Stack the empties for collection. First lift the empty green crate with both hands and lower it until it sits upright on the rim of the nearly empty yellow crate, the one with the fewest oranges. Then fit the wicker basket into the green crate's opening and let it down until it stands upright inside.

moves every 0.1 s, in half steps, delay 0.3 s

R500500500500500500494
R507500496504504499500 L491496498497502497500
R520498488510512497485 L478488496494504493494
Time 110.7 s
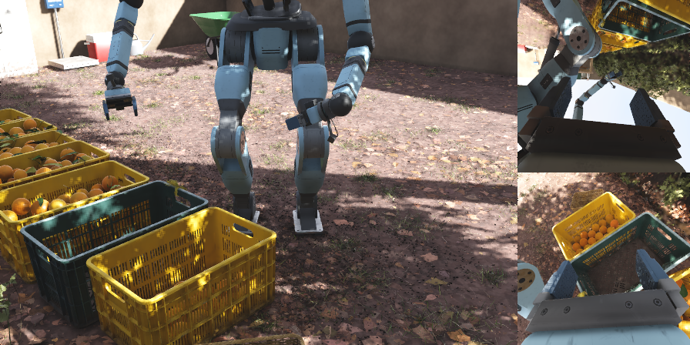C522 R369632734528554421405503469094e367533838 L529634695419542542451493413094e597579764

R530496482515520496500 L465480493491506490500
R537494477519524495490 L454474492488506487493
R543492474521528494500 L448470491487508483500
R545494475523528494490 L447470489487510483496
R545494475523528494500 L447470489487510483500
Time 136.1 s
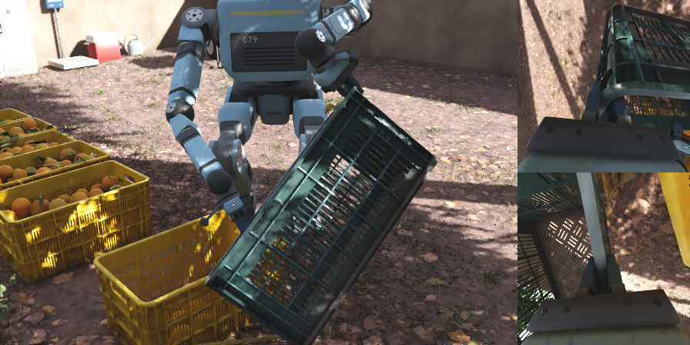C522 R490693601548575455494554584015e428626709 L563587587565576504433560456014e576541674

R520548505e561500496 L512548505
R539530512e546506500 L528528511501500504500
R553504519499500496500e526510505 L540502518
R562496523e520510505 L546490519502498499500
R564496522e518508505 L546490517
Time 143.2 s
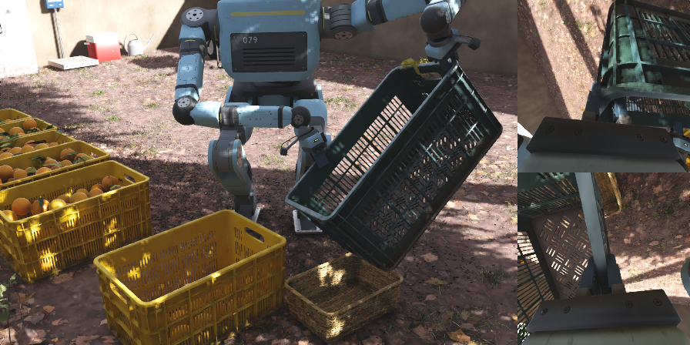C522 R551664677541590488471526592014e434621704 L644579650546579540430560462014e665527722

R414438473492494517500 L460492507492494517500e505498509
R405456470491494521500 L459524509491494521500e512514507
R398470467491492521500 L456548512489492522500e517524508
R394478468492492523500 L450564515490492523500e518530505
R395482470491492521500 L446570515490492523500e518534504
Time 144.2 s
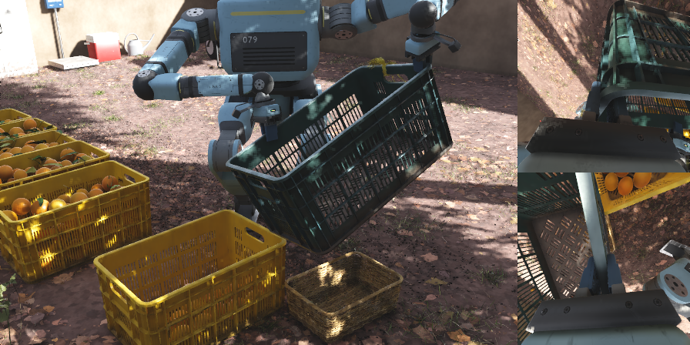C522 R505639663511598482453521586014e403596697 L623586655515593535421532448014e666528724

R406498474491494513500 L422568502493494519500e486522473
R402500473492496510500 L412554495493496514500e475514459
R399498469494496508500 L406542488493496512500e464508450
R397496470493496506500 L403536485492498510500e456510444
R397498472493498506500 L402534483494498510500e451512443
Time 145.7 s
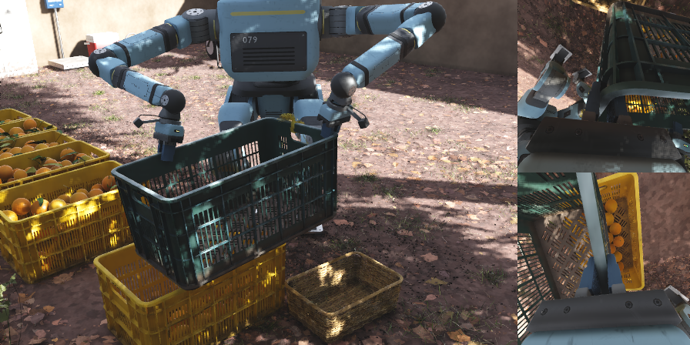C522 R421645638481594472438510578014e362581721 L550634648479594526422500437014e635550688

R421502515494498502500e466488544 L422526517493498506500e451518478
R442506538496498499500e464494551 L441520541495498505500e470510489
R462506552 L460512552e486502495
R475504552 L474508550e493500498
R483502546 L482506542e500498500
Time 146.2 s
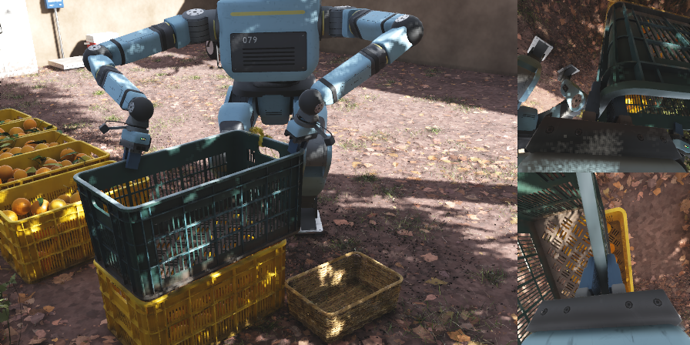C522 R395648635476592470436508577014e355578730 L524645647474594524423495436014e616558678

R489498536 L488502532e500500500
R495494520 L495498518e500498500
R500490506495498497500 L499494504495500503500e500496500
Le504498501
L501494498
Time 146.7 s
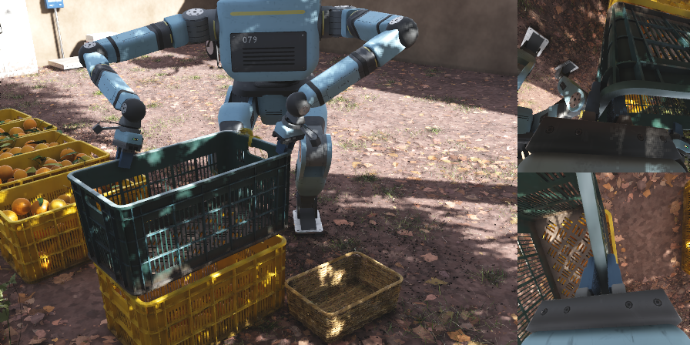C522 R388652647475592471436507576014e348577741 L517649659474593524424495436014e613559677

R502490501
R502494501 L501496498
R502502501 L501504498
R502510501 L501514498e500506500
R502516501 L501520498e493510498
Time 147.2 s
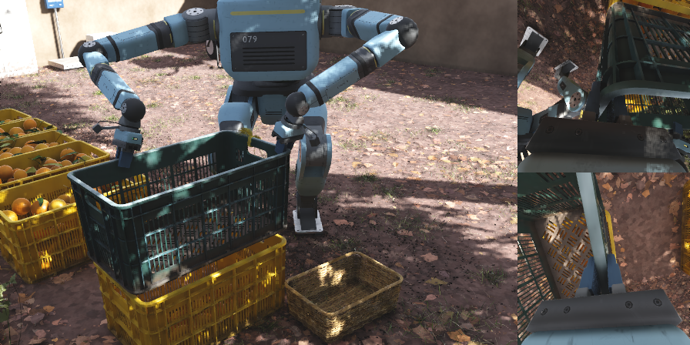C522 R387652647475592471436507576014e348577741 L516649660473593524424494436014e613559677

R502516501 L501518498e496510499
R502512501 L501514498e502510501
R502506501 L501512498e500506500
R502506501 L502510499
R502504501 L501506498
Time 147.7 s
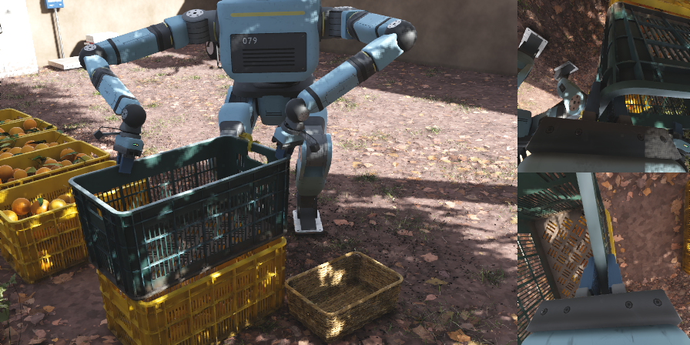C522 R387657647476592471436507576014e348580741 L516654660473593524424494436014e612561677

R501506504
hold
hold
R499512504497500497531 L500504500496500501532
hold
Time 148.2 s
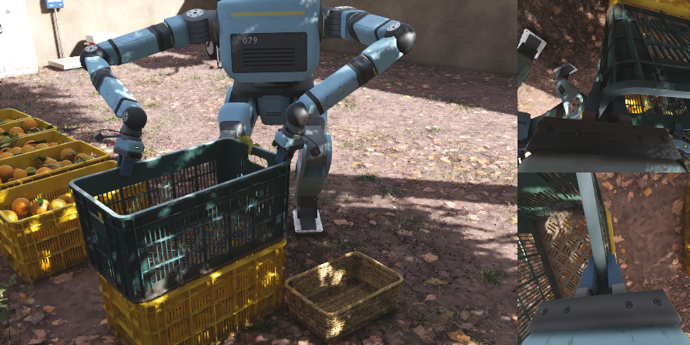C522 R388659647475592470436507576015e349581740 L517657660473593523424494436014e611563677

hold
hold
L504502499
hold
R500492500 L502488499
R500472500 L500464500
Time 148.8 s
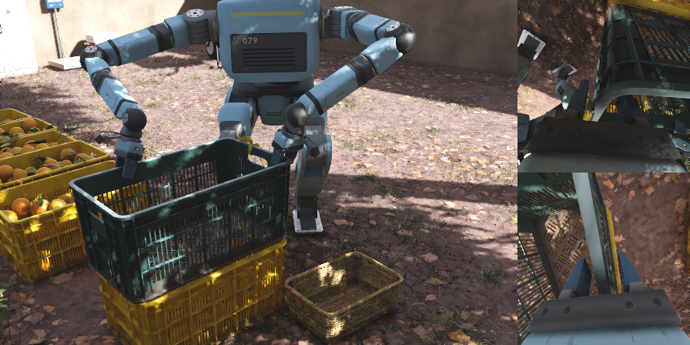C522 R388660647476592469436509576046e349581741 L516657660472593522424493436046e611564677

R501452502 L508438500
R499436504e489470513 L523422502e533450514
R499432519500500500504e483466523 L551432503e553452521
R500440539 L580462503498502501500e572468530
R503454557500500500512 L599488505498502499500
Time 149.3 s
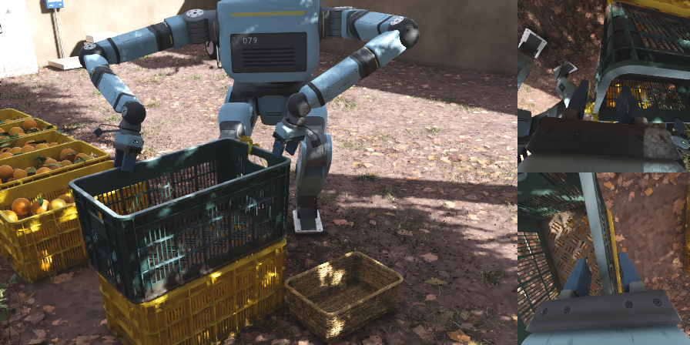C522 R388653648477592469436509576046e347579742 L518648660472594522424492436046e614559678

R502464568 L604496503498502499500
R501474574500500500508 L603498505496502499503e583492548
R500482577 L605500505495502497500e576490550
R500484579500500500509 L604500503e575494554
R502486578 L604502503498502499500e574498559
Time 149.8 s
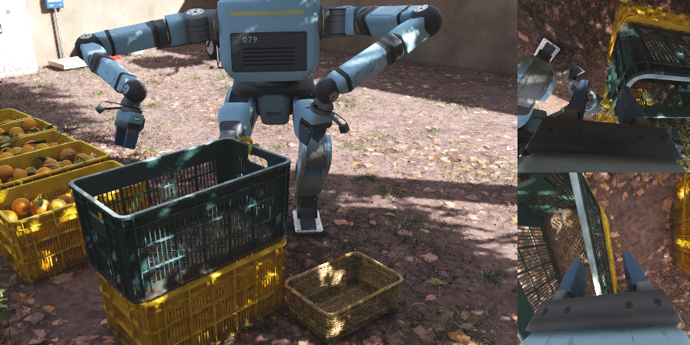C522 R388639662477592468436510576065e342572753 L542640661473594520423491437046e634551687

R502484576502500499508 L605500505496502499500e568496560
R500486577 L603500505495502497500e565504563
R500486579500500500507 L602512503e561518564
R502486578 L598528503498502499500
R502486570 L588548503495502497500e543534551
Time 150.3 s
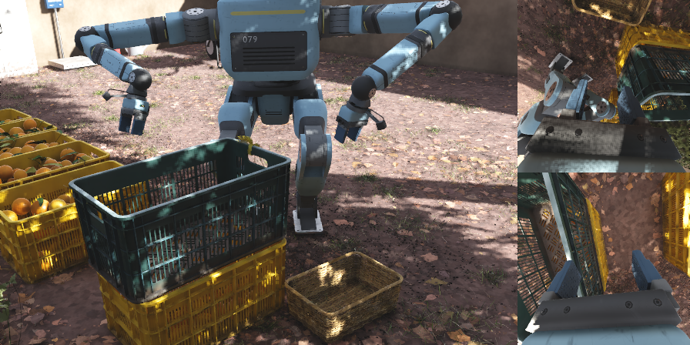C522 R388634684477592468436510576083e336567770 L571640662474595516422489439049e655550703

R501488558 L569570502495502497500e527546532
R501492541 L552588501496502499503e510542514
L535598501496502499500e494538493
R499500502 L521600501495502497500
L512602499
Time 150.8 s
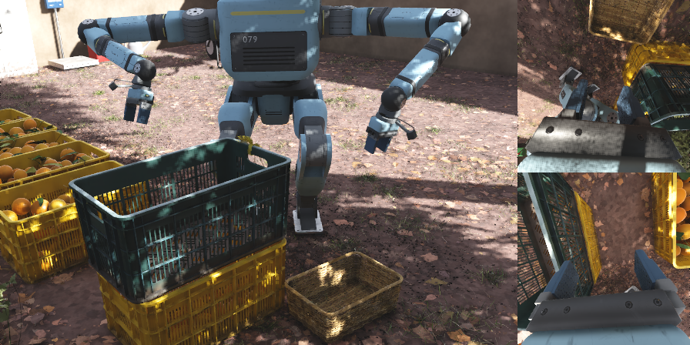C522 R389630703477592468435510576090e335562788 L595653663476596513421488440049e668558717

L506604498496500499500
L502604499495502497500e469546469
L500602500495502497500e464544466
L499602498496502499500e463550471
L502604499496500499500
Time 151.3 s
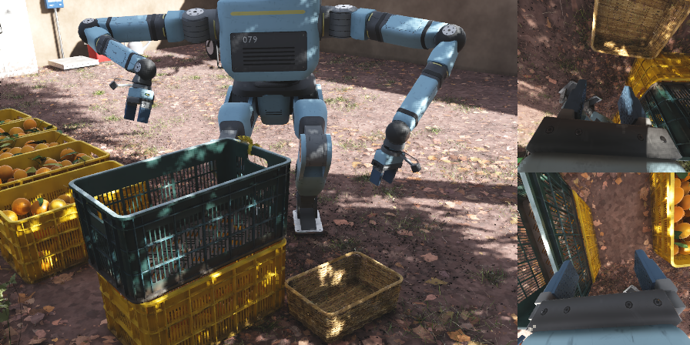C522 R389630704477592468435510576090e335561790 L599682663477597510420487442052e664570713

L502604499496500499500
L500602500498500499503
L500602500e456572489
L499600498e453572494
L500596500e452574498
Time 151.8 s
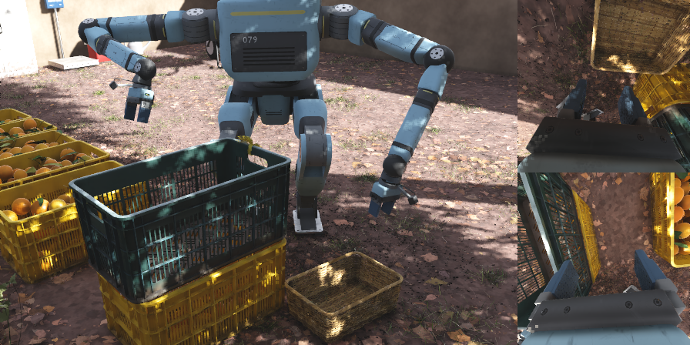C522 R389630704477592468435510576090e335561790 L599711663479597507419486444052e653586706

L500584500
L500572500
L502556499
L500544500
L500528500
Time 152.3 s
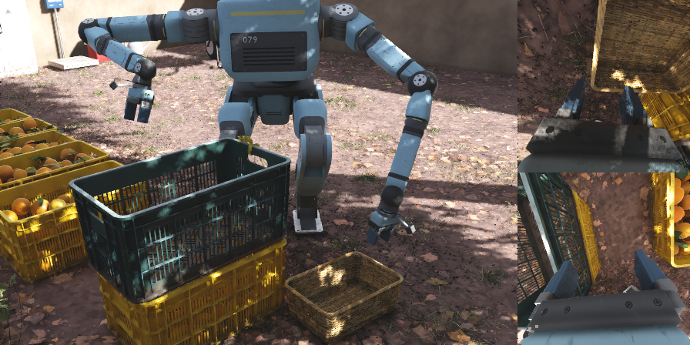C522 R389630704477592468435510576090e335561790 L599737663479598507419486444055e641607705

L500512500
hold
hold
hold
L499520498500500500495
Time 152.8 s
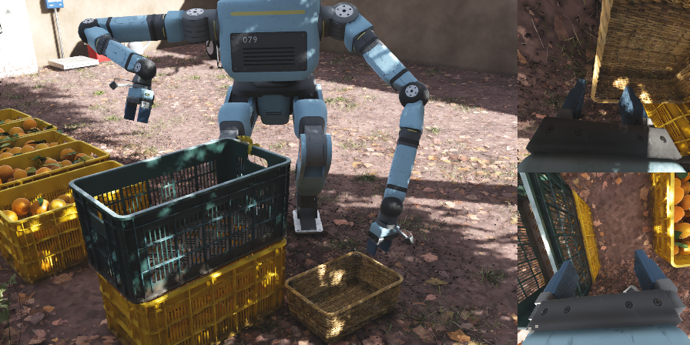C522 R389630704477592468435510576090e335561790 L599746663479598507419486443055e635616708

L499542498500500500493
L501556502
L500560500
L500556500
L500546500
L499536498
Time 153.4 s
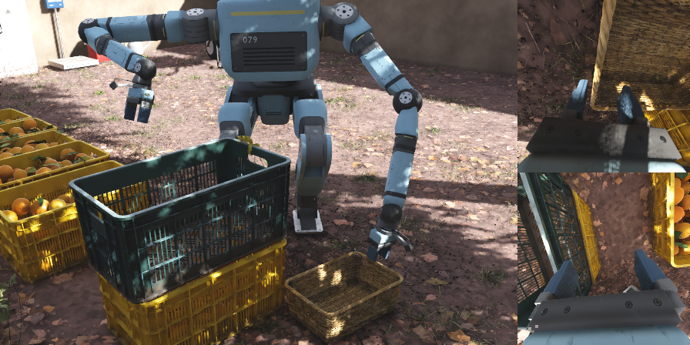C522 R389630704477592468435510576090e335561790 L599753662479598507419486444048e629624710

L500526500498500501497
L501514502
hold
R500500500
L500500500500500500460
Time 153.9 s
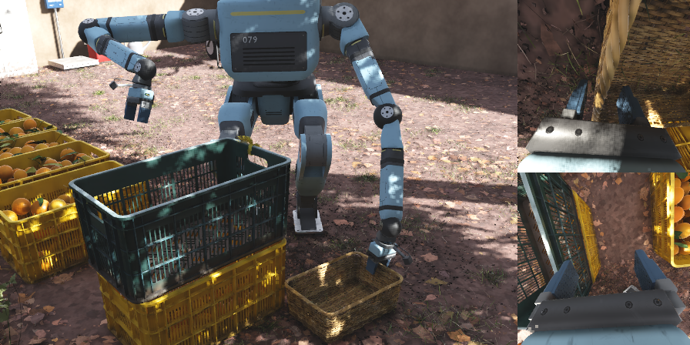C522 R389630704477592468435510576090e335561790 L599765663479597506419486444045e614637715

L500500500500500500460
L500500500500500500475
hold
hold
hold
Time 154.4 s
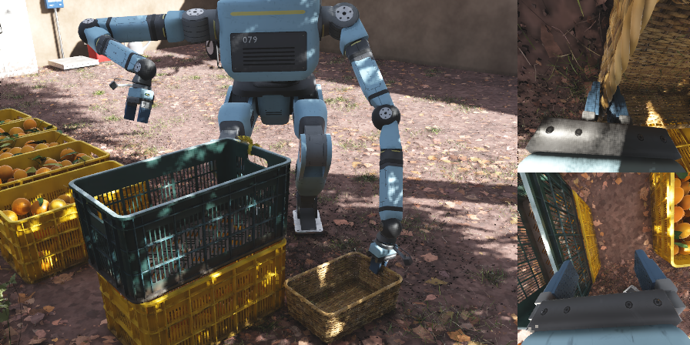C522 R389630704477592468435510576090e335561790 L600766663479598506419486444008e613637715

L498500499499500502500
hold
hold
L505482497e535476491
L513462494
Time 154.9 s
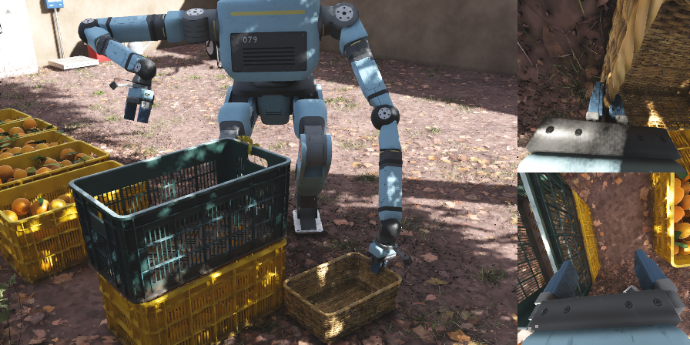C522 R389630704477592468435510576090e335561790 L600766663480598507418488444008e612637715

L522440490
L527424491
L530412490
L528406490e584416488
L525402491e576414490
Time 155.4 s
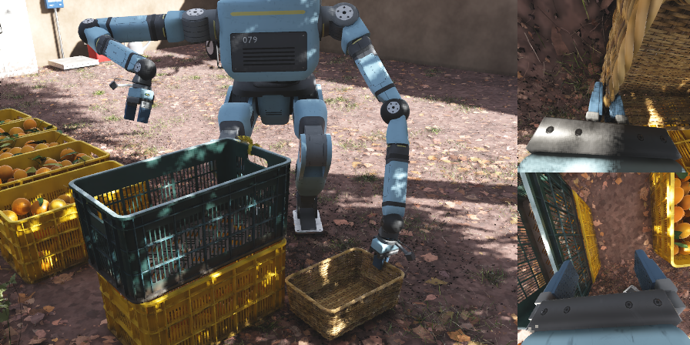C522 R389630704477592468435510576090e335561790 L602759662481598508418489444008e622629711

L519400493e572416497
L511398495497498505500e567420503
L505396497e560422507
L501398498e552426509
L499402498
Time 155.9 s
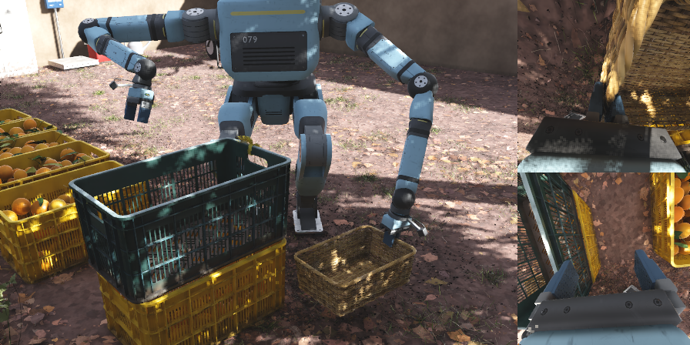C522 R389630704477592468435510576090e335561790 L609734660481598508418488444008e644606707

L499410498497498503500
L499416498
L498428499497498505500
L498438499e526464518
L500448500e521470515
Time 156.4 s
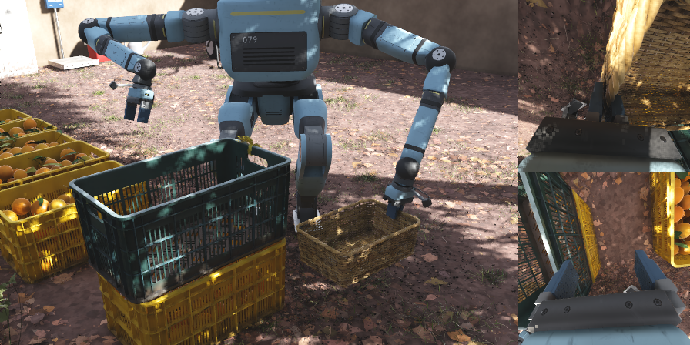C522 R389630704477592468435510576090e335561790 L610707660481598507419489443008e657586709

L500458500e516480512
L498476501
hold
hold
L498498499495500505500
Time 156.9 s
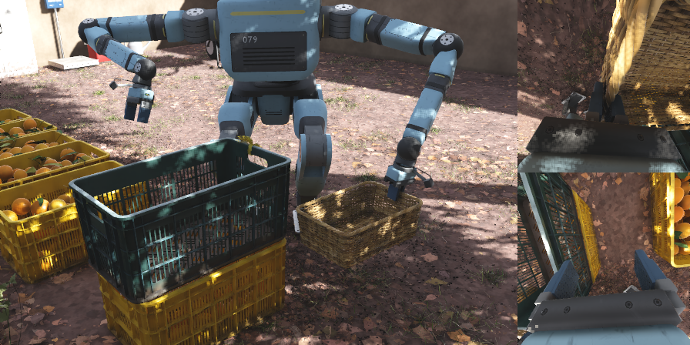C522 R389630704477592468435510576090e335561790 L610692660481598507419488442008e663577713

hold
L500496500
L500492500497500505500
L499472498
L498448499495500505500
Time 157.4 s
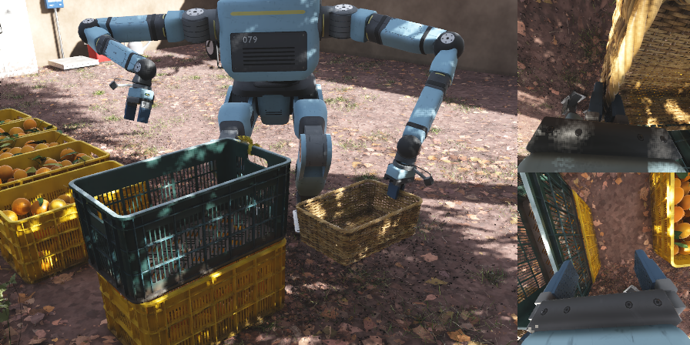C522 R389630704477592468435510576090e335561790 L610691659480598506420487442008e663576714

L498426499495498505500
L500410500e526458528
L499398498e524454529
L498392499e526460536
L500390500497498505500e528464542
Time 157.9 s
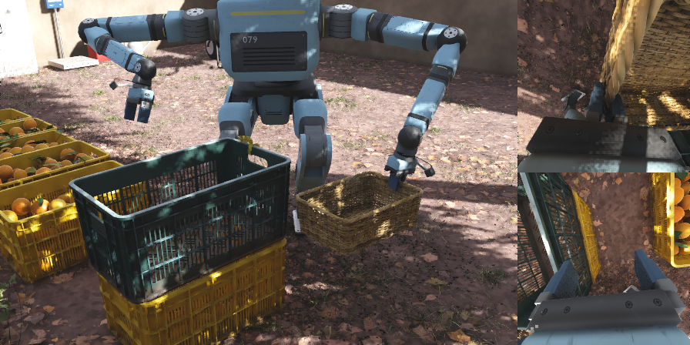C522 R389630704477592468435510576090e335561790 L610681660479598506420487442008e667572717

L500390500e526470543
L498388499e521474540
L498390499495498505500
L498392499
L494392500497498503500
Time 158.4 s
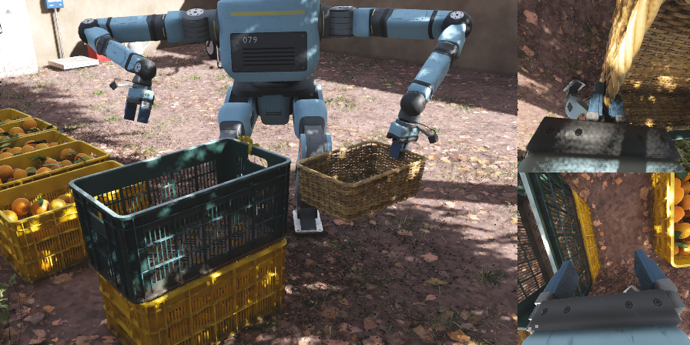C522 R389630704477592468435510576090e335561790 L610652660479598506420487441008e674560727

L474398497
L453408496497498505500e491474488
L426432495
L407454492
L397478493
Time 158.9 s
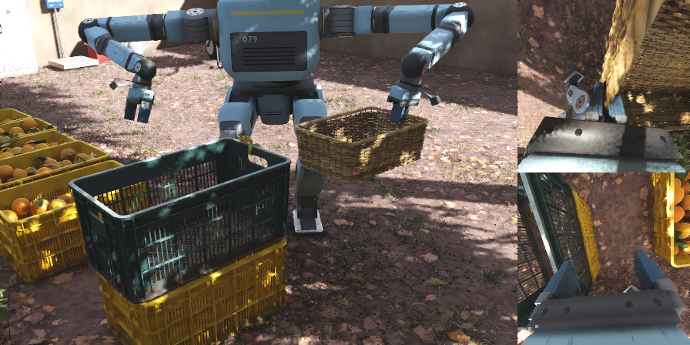C522 R389630704477592468436510576090e335561790 L608623659479598505421487440008e677554734

L395494493497500505500
L393500494e445484428
L393500494
L392498492
L394498491497500505500
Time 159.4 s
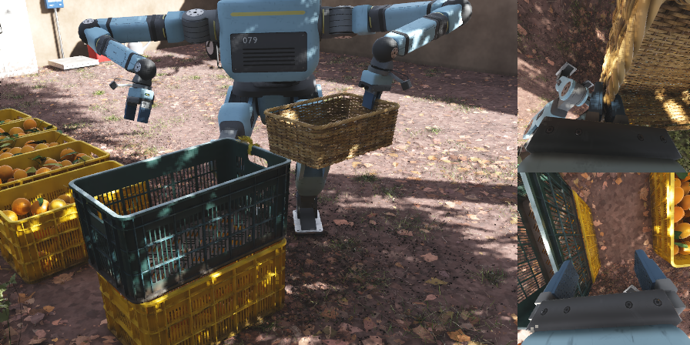C522 R389630704477592468435510576090e335562790 L583613658479598505422487439008e668548718

L392498492e424488433
L393498494495500505500e421490438
L393498494495500505500
L396500491
L394498491
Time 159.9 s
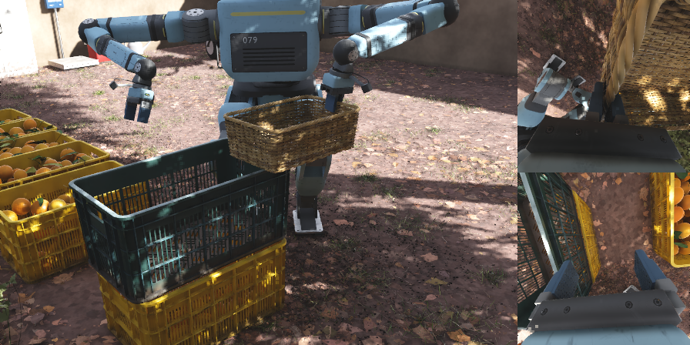C522 R389630704477592468436510576090e335562790 L553613656479598506423487438008e649544698

L393498494495500505500e409498454
L394498491e406496459
L394498491e408502465
L394500491497498505500e407510469
L394498491e400508473
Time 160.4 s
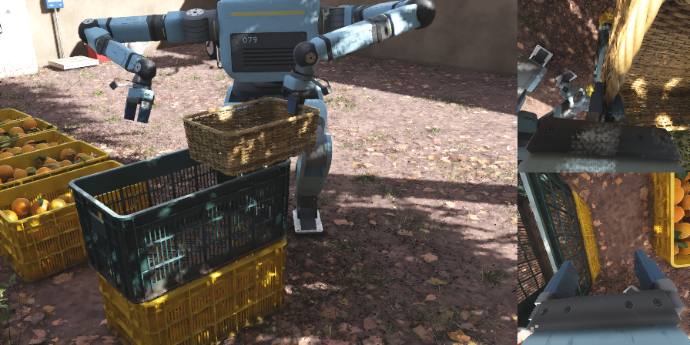C522 R389630704477592468435510576090e335561790 L523614654479598505423487438008e624544683

L394498491e401508479
L394498491e405514484
L394498489e402514489
L398498490e403510495
L406498490495498505500e411512499
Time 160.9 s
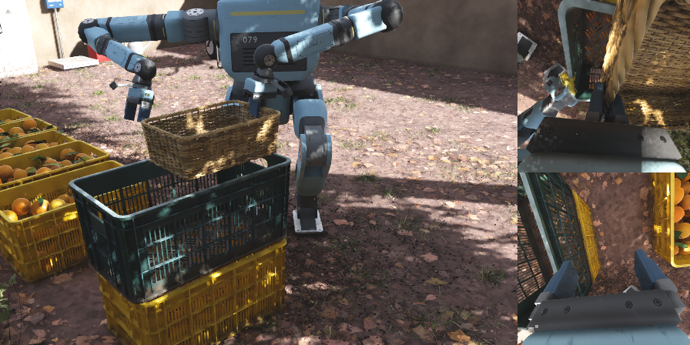C522 R389630704477592468436510576090e335561790 L493614652479598505424487437008e597545675

L414498490e420514503
L428498493e429512505
L438498494e439510506
L450496493e450508505
L463496493e463506508
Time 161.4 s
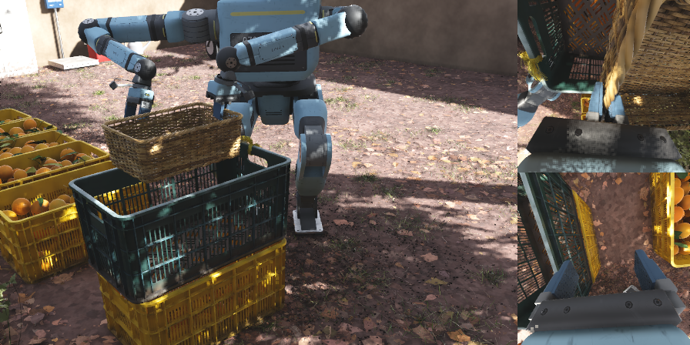C522 R389630704477592468435510576090e335561790 L466615650479598505424487436008e570549674

Re499500498 L482498496e482504503
L495498497e498500499
Re499494498
hold
hold
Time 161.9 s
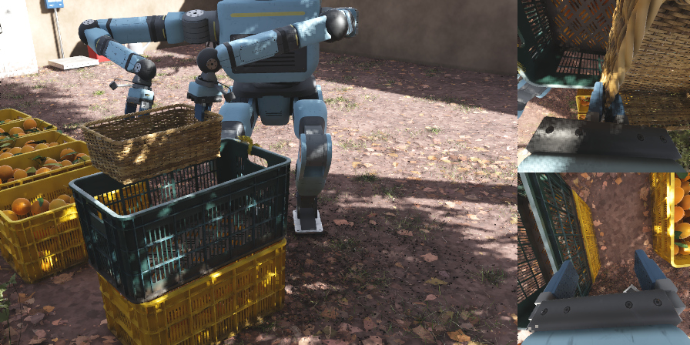C522 R389630704477592468436510576090e335562790 L454615650479598505424487436008e558551676

hold
hold
L499494498
hold
L499496498
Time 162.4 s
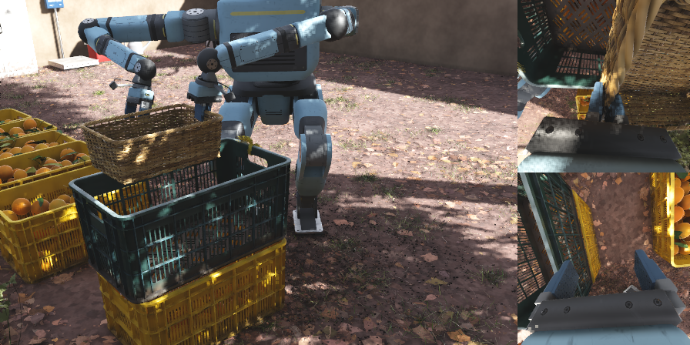C522 R389630704477592468436510576090e335561790 L454615650479598505424487436008e558550676

L499496498
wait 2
L501518502
L503540503
L505554503
L502558501
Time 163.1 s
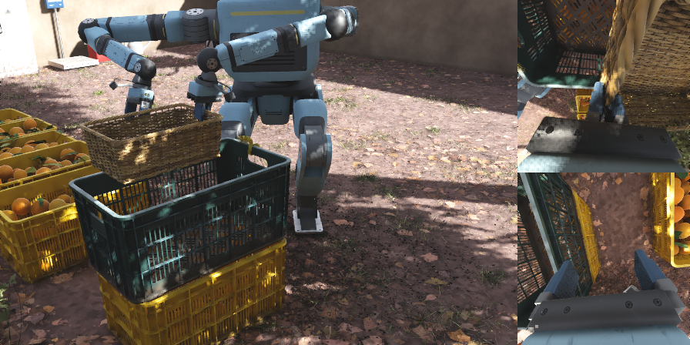C522 R389630704477592468435510576090e335561790 L454615649479598505424487436008e558550676

L501564502
L501568502
L500568500e488536501
Re500500500 L499566498497500503500e483534507
L499566498e486538504
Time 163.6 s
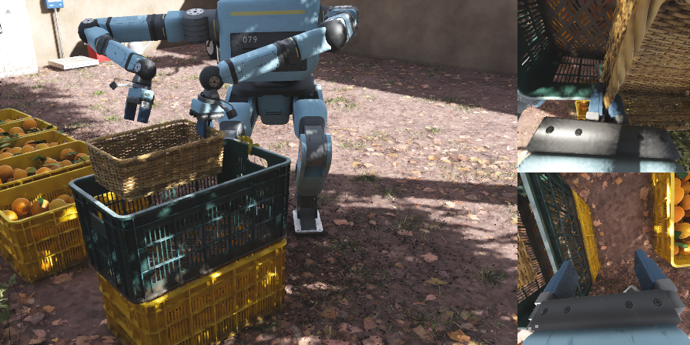C522 R389630704477592468435510576090e335561790 L454630650478598505424486436008e557560676

L499568498e489542505
Re500504500 L500564500e488542508
L500566500e489544507
L499568498e488544508
L499566498e486542510
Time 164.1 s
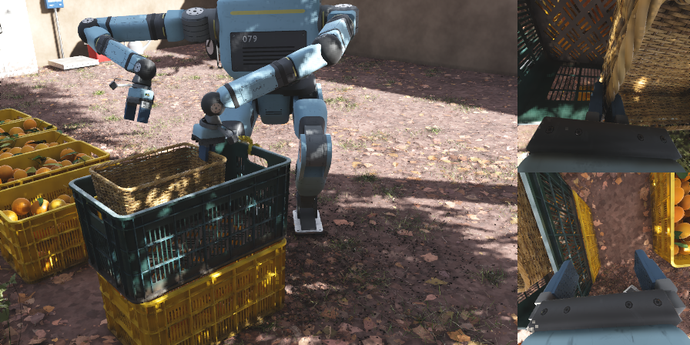C522 R389630704477592468436510576090e335560790 L454650650479598505424487436008e553571677

L502566499e487546512
L500564500e483544515
Re501508502 L500562500e483544515
L499560498e483542515
L499552498e483538515
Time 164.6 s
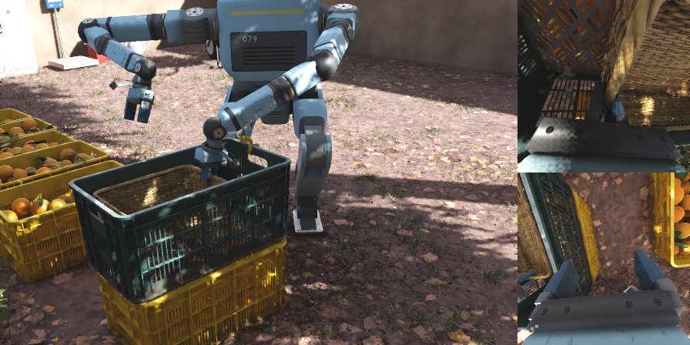C522 R389630704477592468435510576090e335561790 L455670650479598505424487436008e549584681

L499544498e485534514
L499540498e487532512
L498536501e487528512
L500530500e490524509
L499524498e491520506
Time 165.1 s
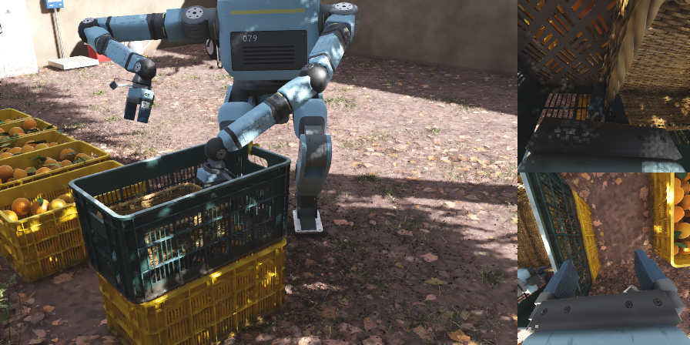C522 R389630704477592468436510576090e335561790 L455686650479598505424487436008e544595687

L499518498e493516504
L499510498e496510501
L499504498e499506496
Le502502493
Le502502493
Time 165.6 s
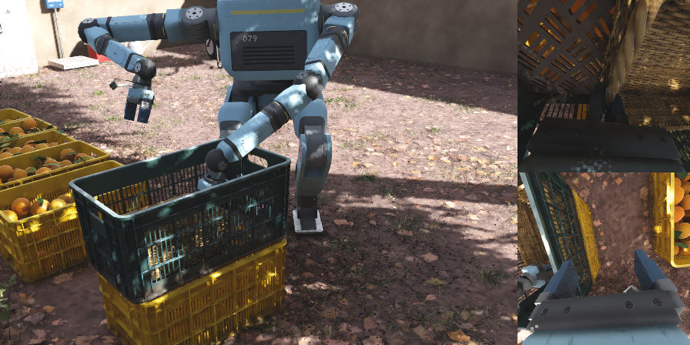C522 R389630704477592468435510576090e335561790 L455695650479598505424487436008e540601692

Le502502493
hold
hold
L499502498
L499504498
L499504498
hold
hold
L500498500
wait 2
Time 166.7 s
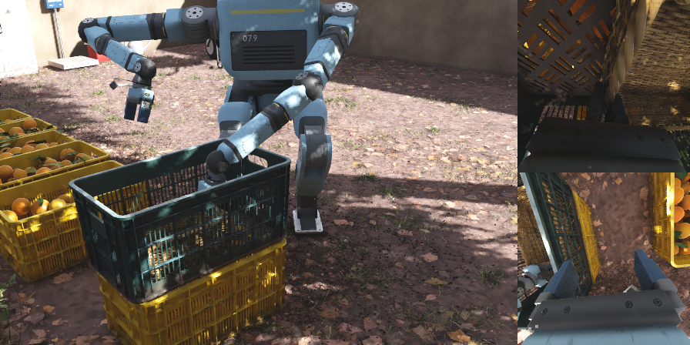C522 R389630704477592468436510576090e335561790 L455696650479598505424487436008e540602692

hold
L498500499500500500536
hold
hold
hold
